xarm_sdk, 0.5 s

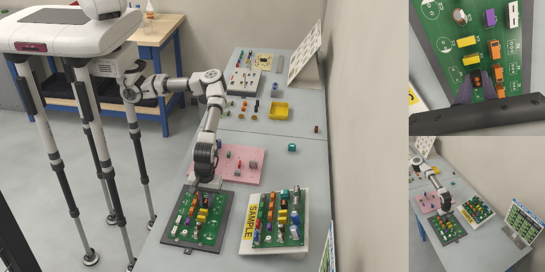R 639 -375 20, -1 0 -100, -100 0 1, 20. Base. Camera 885 -1240 952, -22 78 -58, 97 24 -4
arm.set_servo_cartesian([638.9, -375.0, 19.9, 179.6, -0.2, -90.2])
arm.set_gripper_position(151)
base.move(0.0, 0.0, 0.0)

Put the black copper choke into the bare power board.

arm.set_servo_cartesian([639.0, -375.0, 14.7, 179.6, -0.2, -90.2])
arm.set_gripper_position(267)
